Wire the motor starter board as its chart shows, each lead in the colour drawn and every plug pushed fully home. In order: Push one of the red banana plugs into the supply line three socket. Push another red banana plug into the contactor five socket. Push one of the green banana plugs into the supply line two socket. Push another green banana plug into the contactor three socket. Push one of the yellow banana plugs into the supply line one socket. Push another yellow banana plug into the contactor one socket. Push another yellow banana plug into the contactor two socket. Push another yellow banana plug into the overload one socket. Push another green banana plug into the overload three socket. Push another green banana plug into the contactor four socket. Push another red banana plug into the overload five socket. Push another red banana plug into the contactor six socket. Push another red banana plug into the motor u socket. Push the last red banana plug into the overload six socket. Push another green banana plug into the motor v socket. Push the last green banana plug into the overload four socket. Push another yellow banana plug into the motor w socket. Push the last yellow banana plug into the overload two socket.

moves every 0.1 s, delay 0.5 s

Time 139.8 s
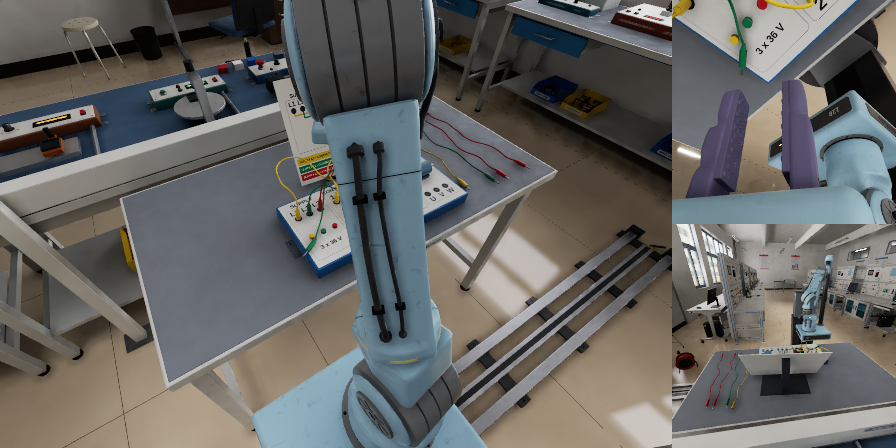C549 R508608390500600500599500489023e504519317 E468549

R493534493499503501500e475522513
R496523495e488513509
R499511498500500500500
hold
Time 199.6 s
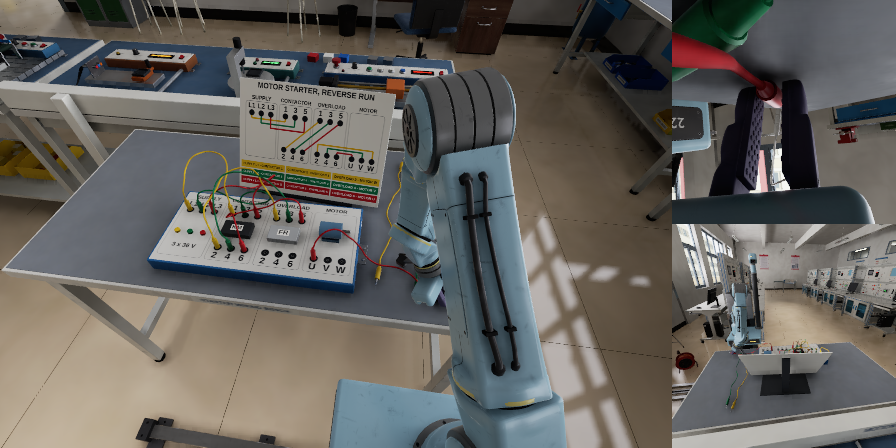C550 R566664339548582469554500584011e533545331 E508550

R498486501
R494471502500499501500
R486458504503497504500
R478455507505495508500
R470455509507493513500
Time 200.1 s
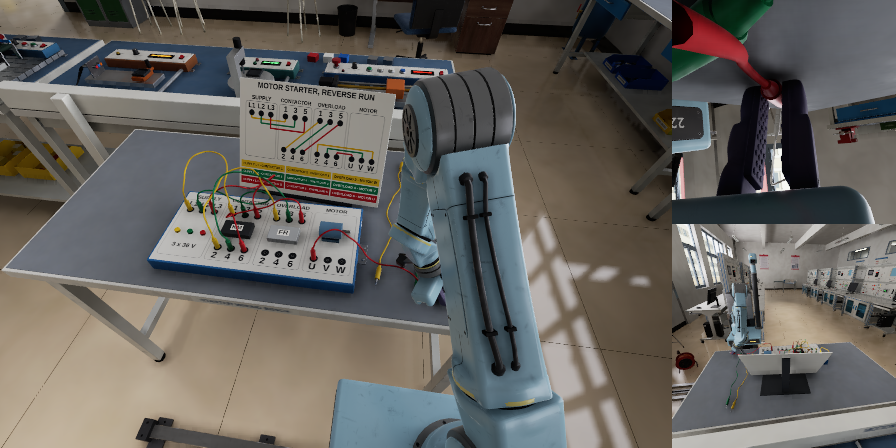C550 R566664339548582469554500584010e533545331 E508550

R465460510509493518500
R461465511511493522500
R458470512511493524500
R455475513511495525500
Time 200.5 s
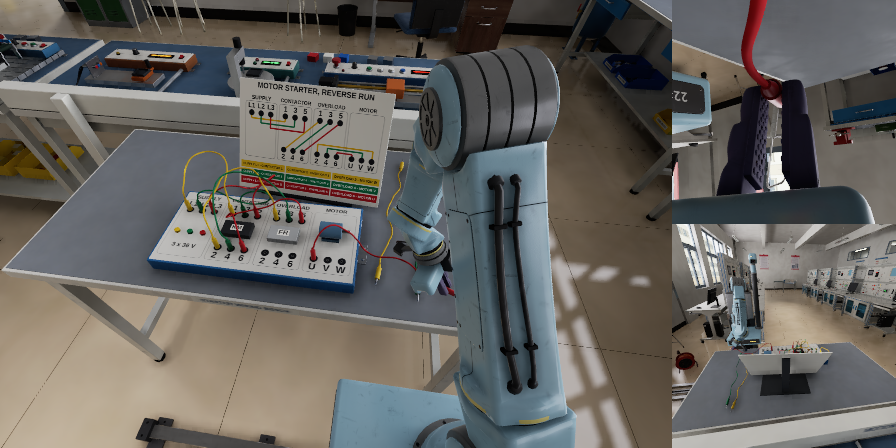C550 R563653340547584471552500585010e535536322 E508550

R452480514511499525500
R451484514511504524500
R451488514511509524500
R452492514512514523500
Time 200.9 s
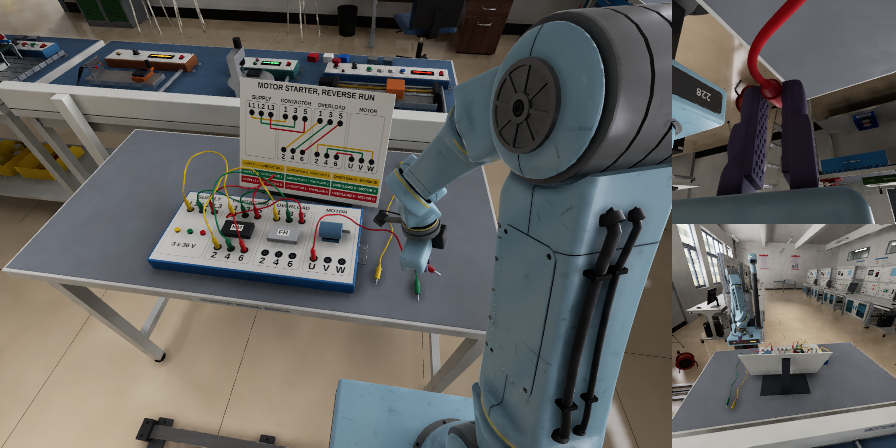C550 R546634345522597489542500591010e542522302 E508550

R457494513513518520500
R460496512513520518500e506500501
R463497510512521516500e509502506
R468499509512521513500
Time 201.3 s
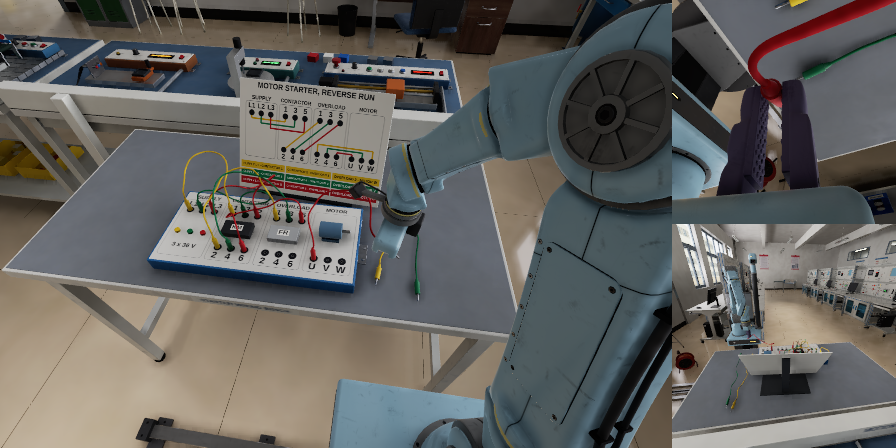C550 R525625351488599506543500590010e547518292 E508550

R471500508512521510500
R472500508512520509500e505509523
R470501509513520509500
R469503509513520508500
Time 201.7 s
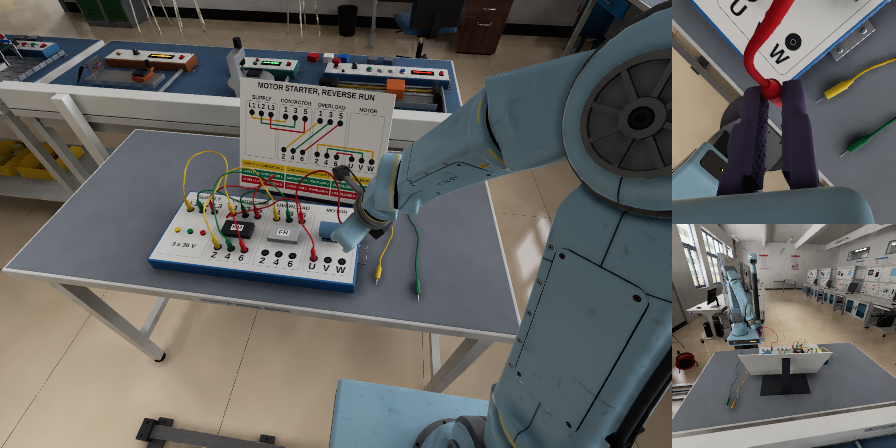C550 R507623356465589530565500576010e548517291 E508550

R469509509512519506500
R467517509512518505500
R471526507510516504500
R481535504507511502500
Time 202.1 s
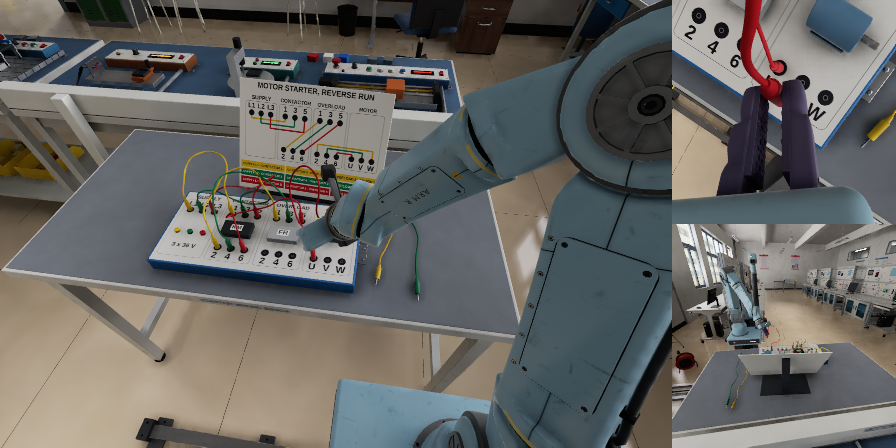C550 R494623360466576556585499553010e551520298 E508550

R491539502504506501500
R497533501
R499522500
R500511499
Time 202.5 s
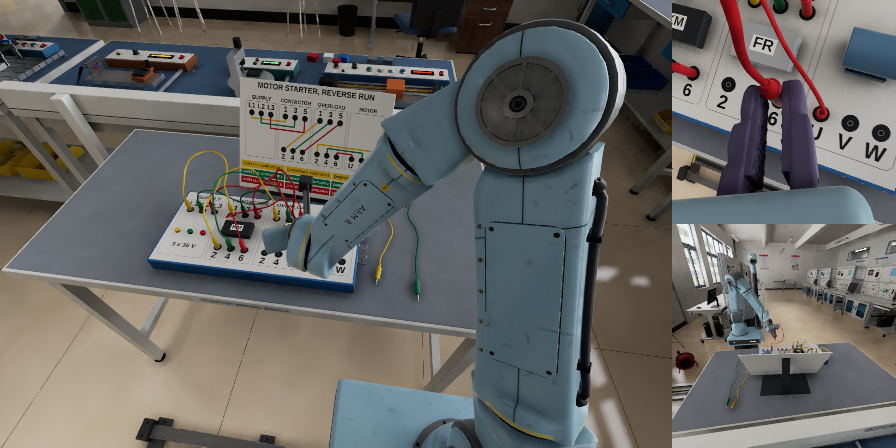C550 R480628363478562575596500528010e540528312 E508550

hold
hold
hold
hold
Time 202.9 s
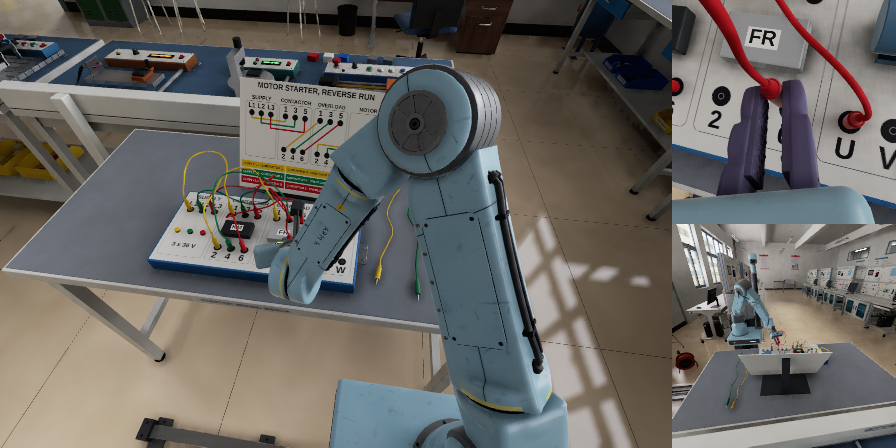C550 R477642364483558580598500520010e527541325 E508550

hold
hold
R500502499501500499500
R500505498
R500506499
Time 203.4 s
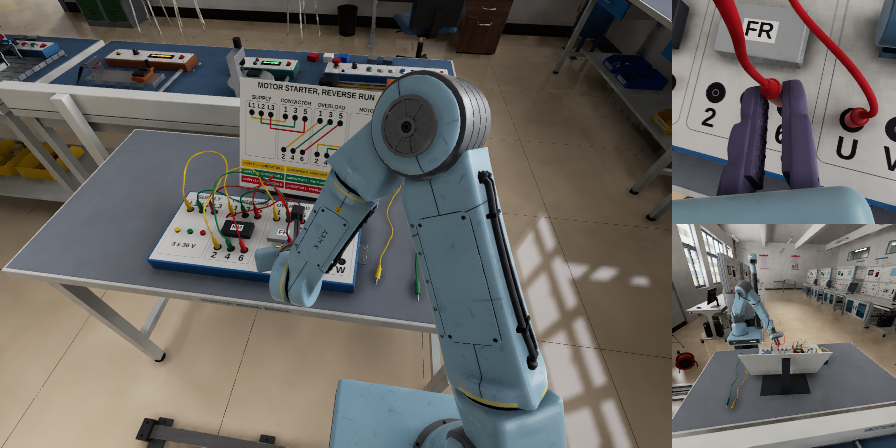C550 R476643364483558580598500521010e526543327 E508550

R500505500
R500505500
R500506500
R500507500e499508507
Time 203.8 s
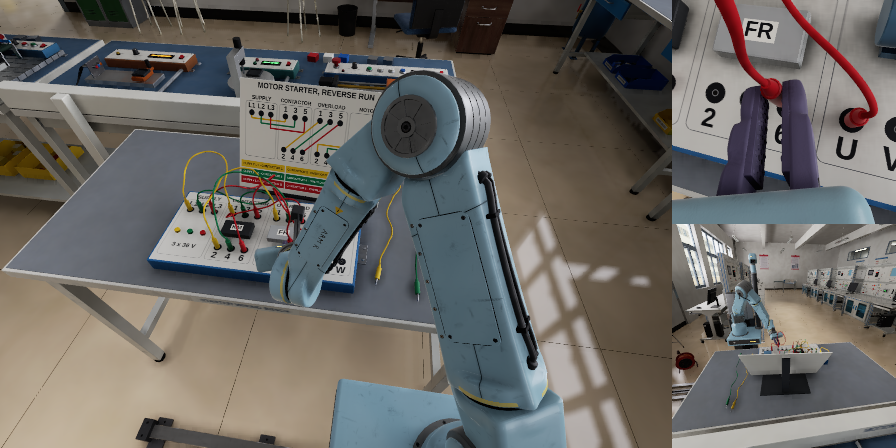C550 R476644364483557580598500521010e525543327 E508550

R500509500e500511510
R500512500e502514513
R500513500e505516515
R500510500e505514513
